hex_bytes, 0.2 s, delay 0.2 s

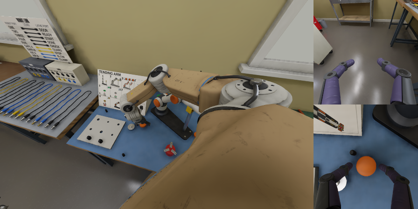R -101 648 415, 9 94 33, 97 0 -26, 65, tips 0 -41 146, 0 40 147. L -640 549 -52, -86 52 0, 2 2 100, 56, tips 0 36 146, 0 -36 146. Base. Head -49 47. Camera 663, 0 73 68, 100 0 0

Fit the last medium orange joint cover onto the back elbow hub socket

80080080080080080091E8008008008008008008008008008008008008E6800800800800800800800800800800800
